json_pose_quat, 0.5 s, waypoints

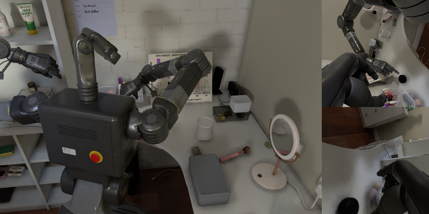R 464 54 115, 35 35 -87, -70 71 0, 69, tips 15 -12 123, 15 102 125, 6 44 74, -10 40 66, -21 39 59. L 240 283 351, 59 -11 -80, 4 99 -10, 20, tips 15 -22 125, 16 -71 126, 6 -43 74, -10 -40 66, -21 -39 59. Base. Camera -565 -414 862, 79 21 -58, 26 -97 -1
{"right": {"position": [0.464, 0.054, 0.115], "rotation": [0.236, -0.365, 0.895, 0.099], "gripper": 0.069, "thumb": [0.015, -0.012, 0.123], "index": [0.015, 0.102, 0.125], "middle": [0.006, 0.044, 0.074], "ring": [-0.010, 0.040, 0.066], "little": [-0.021, 0.039, 0.059]}, "left": {"position": [0.240, 0.283, 0.351], "rotation": [0.311, 0.002, 0.949, -0.055], "gripper": 0.020, "thumb": [0.015, -0.022, 0.125], "index": [0.016, -0.071, 0.126], "middle": [0.006, -0.043, 0.074], "ring": [-0.010, -0.040, 0.066], "little": [-0.021, -0.039, 0.059]}, "base": [0.000, 0.000, 0.000]}

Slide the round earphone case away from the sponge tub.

{"right": {"position": [0.421, 0.038, 0.141], "rotation": [0.240, -0.367, 0.893, 0.098], "gripper": 0.070, "thumb": [0.015, -0.013, 0.123], "index": [0.015, 0.106, 0.123], "little": [-0.022, 0.039, 0.059]}, "left": {"rotation": [0.311, 0.002, 0.949, -0.054], "index": [0.015, -0.071, 0.126]}, "base": [0.000, 0.000, -0.001]}
